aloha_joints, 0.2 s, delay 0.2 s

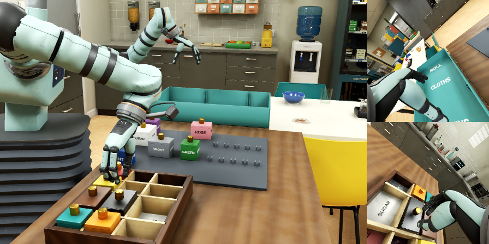R joints 107 106 -122 107 -140 118 -72, 320 -571 112, 0 -1 -100, -64 -77 1, 20, tips 11 22 105, 19 55 106, 4 55 106. L joints 61 44 -12 103 94 -136 84, 564 241 241, 0 0 -100, -100 0 0, 81, tips 13 10 103, 18 -89 104, 3 -90 105. Torso joints 243. Base. Camera 357 -1286 438, 12 95 -28, 99 -12 1
[1.068, 0.771, -0.213, 1.789, 1.644, -2.369, 1.475, 1.00, 0.013, 0.010, 0.103, 0.018, -0.089, 0.104, 0.003, -0.090, 0.105, 1.867, 1.856, -2.123, 1.869, -2.436, 2.053, -1.248, 0.25, 0.011, 0.022, 0.105, 0.019, 0.055, 0.106, 0.004, 0.055, 0.106, 0.243, 0.000, 0.000, 0.000]

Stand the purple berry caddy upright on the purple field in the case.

[1.068, 0.770, -0.213, 1.789, 1.644, -2.369, 1.474, 1.00, 0.013, 0.010, 0.103, 0.018, -0.089, 0.104, 0.003, -0.090, 0.105, 1.868, 1.692, -2.024, 2.062, -2.365, 2.199, -1.019, 0.47, 0.012, 0.014, 0.105, 0.020, 0.065, 0.105, 0.005, 0.065, 0.105, 0.243, 0.000, 0.000, 0.000]
